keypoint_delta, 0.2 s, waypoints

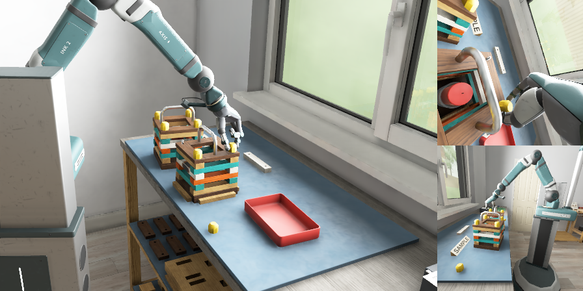R 58 538 1306, 17 94 -30, 66 12 74, 16, tips 15 24 124, 16 67 125, 6 44 73. Base. Camera 714, 1 38 92, 100 -3 0

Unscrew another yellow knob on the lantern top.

R508497495485506515484504504t499501500i500500500m500500500 B500500500
